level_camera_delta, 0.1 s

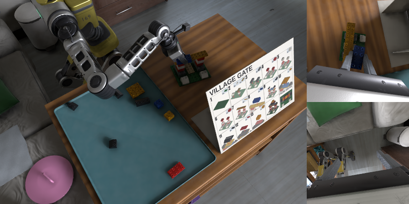R -896 848 1129, 0 100 0, -55 0 83, 110. L 96 816 694, 49 87 10, 21 0 -98, 31. Base. Camera 1735, -4 86 51, 100 4 0

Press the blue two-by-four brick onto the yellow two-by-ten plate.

R500500500500500500500 L510495531500490499490
